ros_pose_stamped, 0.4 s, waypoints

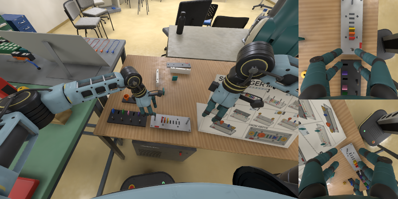R 329 -284 210, 0 0 -100, -72 69 1, 48, tips 19 -32 131, 19 32 131, -19 32 131, -19 -32 131. L 433 -61 99, -8 -34 -94, -97 25 -1, 27, tips 19 22 132, 19 -22 131, -19 -22 131, -19 22 131. Base. Camera 127 -11 589, 60 -8 -79, -13 -99 0
right_pose: {position: {x: 0.3286, y: -0.2840, z: 0.2101}, orientation: {x: 0.392, y: -0.920, z: -0.003, w: 0.000}}
right_gripper: {position: 0.0478}
right_thumb: {thumb_x: 0.0186, thumb_y: -0.0322, thumb_z: 0.1313}
right_index: {index_x: 0.0186, index_y: 0.0318, index_z: 0.1309}
right_middle: {middle_x: -0.0186, middle_y: 0.0319, middle_z: 0.1309}
right_ring: {ring_x: -0.0186, ring_y: -0.0318, ring_z: 0.1309}
left_pose: {position: {x: 0.4330, y: -0.0613, z: 0.0988}, orientation: {x: 0.601, y: -0.780, z: 0.111, w: 0.137}}
left_gripper: {position: 0.0272}
left_thumb: {thumb_x: 0.0186, thumb_y: 0.0219, thumb_z: 0.1315}
left_index: {index_x: 0.0186, index_y: -0.0215, index_z: 0.1313}
left_middle: {middle_x: -0.0186, middle_y: -0.0216, middle_z: 0.1313}
left_ring: {ring_x: -0.0186, ring_y: 0.0215, ring_z: 0.1311}
base: {forward: 0.0000, left: 0.0000, turn_left: 0.000}

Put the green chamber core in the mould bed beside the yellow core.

right_pose: {position: {x: 0.3285, y: -0.2841, z: 0.2101}, orientation: {x: 0.392, y: -0.920, z: -0.002, w: 0.001}}
right_gripper: {position: 0.0482}
right_thumb: {thumb_x: 0.0186, thumb_y: -0.0317, thumb_z: 0.1308}
right_index: {index_x: 0.0186, index_y: 0.0322, index_z: 0.1310}
right_middle: {middle_x: -0.0186, middle_y: 0.0322, middle_z: 0.1310}
right_ring: {ring_x: -0.0186, ring_y: -0.0322, ring_z: 0.1310}
left_pose: {position: {x: 0.4796, y: 0.0672, z: 0.0740}, orientation: {x: 0.601, y: -0.780, z: 0.107, w: 0.137}}
left_gripper: {position: 0.0281}
left_thumb: {thumb_x: 0.0186, thumb_y: 0.0218, thumb_z: 0.1317}
left_index: {index_x: 0.0186, index_y: -0.0220, index_z: 0.1315}
left_middle: {middle_x: -0.0186, middle_y: -0.0220, middle_z: 0.1316}
left_ring: {ring_x: -0.0186, ring_y: 0.0223, ring_z: 0.1314}
